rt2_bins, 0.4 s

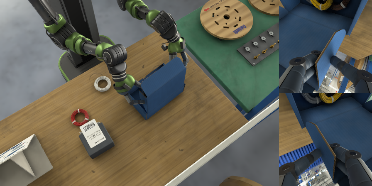R 703 -51 182, 68 41 -61, -17 89 41, 0, tips 0 -15 143, 12 -1 144, -12 4 143. L 691 156 182, 72 -33 -61, 6 91 -42, 0, tips 0 16 143, 12 1 144, -12 -3 143. Base. Camera 1042 -330 1217, -33 24 -91, 59 81 0

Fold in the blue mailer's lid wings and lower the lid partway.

0 100 124 114 133 64 126 255 128 128 128 128 128 128 128 128 128 100 130 115 132 63 128 255 128 129 129 128 128 128 128 128 128 128 128 128
